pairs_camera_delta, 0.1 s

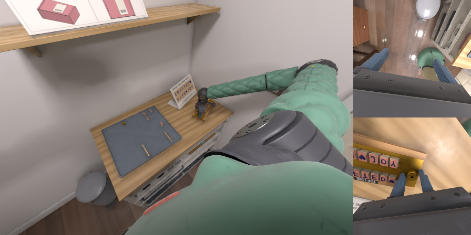R 185 -23 984, 0 65 76, -3 76 -65, 33. L -686 344 359, 0 65 76, 78 -47 41, 110. Base. Head -38 49. Camera 783, 0 -65 -76

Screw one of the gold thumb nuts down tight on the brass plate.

R: position x=-1 y=+0 z=+0 rotation rx=-0.1 ry=-1.9 rz=-2.3 grip=+5 | L: position x=+0 y=+0 z=+0 rotation rx=+0.1 ry=+0.0 rz=+0.0 | base forward=+0 left=+0 turn_left=+0.0 | head pan=+0.1 tilt=+0.0
